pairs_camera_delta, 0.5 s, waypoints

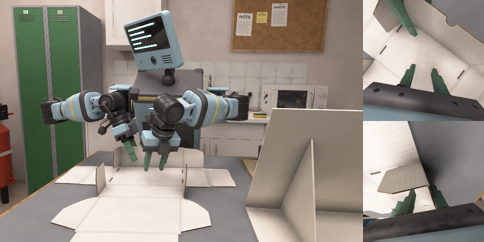R -165 126 833, 39 92 2, 5 -5 100, 41. L -89 146 751, -25 87 42, 90 5 44, 41. Base. Camera 300, 2 -99 -15

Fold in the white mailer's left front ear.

R: position x=+1 y=-7 z=+20 rotation rx=+3.6 ry=-1.2 rz=+3.8 grip=-41 | L: position x=+70 y=-45 z=+18 rotation rx=-13.3 ry=+4.3 rz=+3.6 grip=-18 | base forward=+0 left=+0 turn_left=+0.0
